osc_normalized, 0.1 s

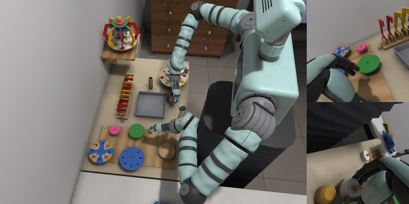R 336 -93 41, 19 8 -98, -41 91 0, 33, tips 13 13 104, 18 58 106, 4 58 106. L 359 139 91, 20 -29 -94, -91 -41 -7, 72, tips 13 3 105, 18 -82 106, 4 -82 106. Base. Camera 243 674 1082, 15 -56 -81, -97 -25 0

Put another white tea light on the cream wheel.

[0.000, -0.116, 0.076, -0.001, -0.002, -0.053, 0.61, 0.003, 0.017, -0.004, 0.000, -0.011, -0.001, 0.000, 0.000, 0.000, 0.000, 0.000, 0.000, 0.000, 0.000, 0.000, -0.79, 0.000, 0.000, 0.000, 0.000, 0.000, 0.000, 0.000, 0.000, 0.000, 0.000, 0.000, 0.000]
